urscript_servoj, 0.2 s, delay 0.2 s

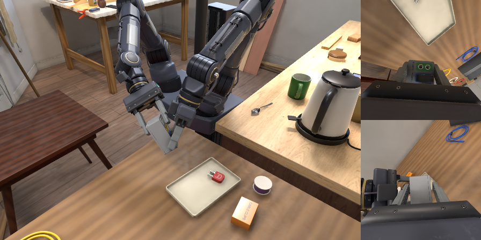R joints -42 52 2 73 46 24 141, 484 318 180, 20 85 -48, 74 -45 -50, 57. L joints 30 1 14 108 -13 39 119, 460 360 135, 49 -1 -87, 65 68 35, 60. Torso joints 463. Camera 840 798 641, -55 -59 -60, -73 68 0
servoj([-0.7403, 0.9015, 0.0396, 1.2746, 0.8101, 0.4252, 2.4535]) # right
rq_move(124) # right
servoj([0.5153, 0.0146, 0.2387, 1.8778, -0.2341, 0.6739, 2.0832]) # left
rq_move(116) # left
set_torso([0.463])

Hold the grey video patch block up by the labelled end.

servoj([-0.7422, 0.9064, 0.0377, 1.2695, 0.8101, 0.4249, 2.4557]) # right
rq_move(216) # right
servoj([0.5164, 0.0120, 0.2381, 1.8783, -0.2273, 0.6730, 2.0776]) # left
rq_move(139) # left
